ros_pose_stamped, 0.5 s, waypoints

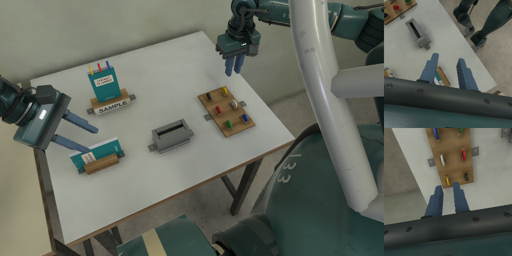R 539 -181 945, -1 1 -100, 1 100 1, 20. L 436 261 1009, -25 -57 -78, -71 66 -25, 35. Base. Camera 53 215 1492, 52 -28 -81, -46 -89 2
right_pose: {position: {x: 0.5391, y: -0.1815, z: 0.9451}, orientation: {x: -0.005, y: -1.000, z: -0.007, w: 0.003}}
right_gripper: {position: 0.0199}
left_pose: {position: {x: 0.4362, y: 0.2605, z: 1.0087}, orientation: {x: 0.343, y: -0.880, z: 0.233, w: 0.234}}
left_gripper: {position: 0.0355}
base: {forward: 0.0000, left: 0.0000, turn_left: 0.000}

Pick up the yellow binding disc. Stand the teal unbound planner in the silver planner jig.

right_pose: {position: {x: 0.5741, y: -0.1816, z: 0.8733}, orientation: {x: -0.007, y: -1.000, z: -0.009, w: 0.000}}
left_pose: {position: {x: 0.4921, y: 0.3028, z: 0.9597}, orientation: {x: 0.476, y: -0.752, z: 0.324, w: 0.322}}
